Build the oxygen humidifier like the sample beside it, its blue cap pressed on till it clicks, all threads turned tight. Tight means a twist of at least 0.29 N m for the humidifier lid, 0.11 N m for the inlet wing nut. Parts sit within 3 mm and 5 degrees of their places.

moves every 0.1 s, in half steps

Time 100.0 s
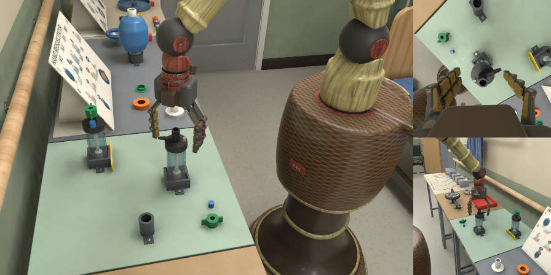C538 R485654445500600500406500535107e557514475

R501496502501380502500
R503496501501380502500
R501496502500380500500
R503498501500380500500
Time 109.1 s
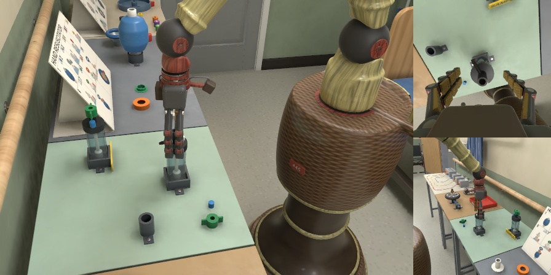C538 R484654445501600500502500600106e557514475

hold
hold
R503496501500500500460
R503496501500500500460
R503496501500500500460
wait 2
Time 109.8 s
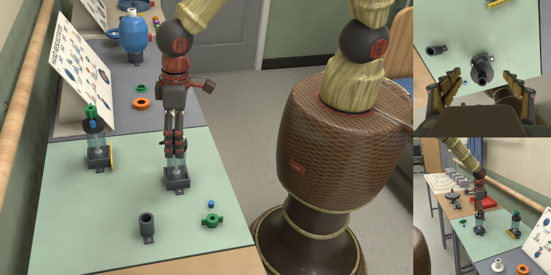C538 R485654445501600500502500600103e557514475

R503498501501500502460
R502498499501500502460
R502496499500500500460
R501496502500500500460
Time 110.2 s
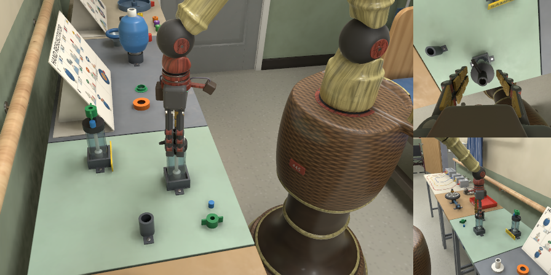C538 R485654445500600501502499600069e557514475

R501496502498500501460
R501498502498500501460
R503498501500500500490
R502498499500500500490
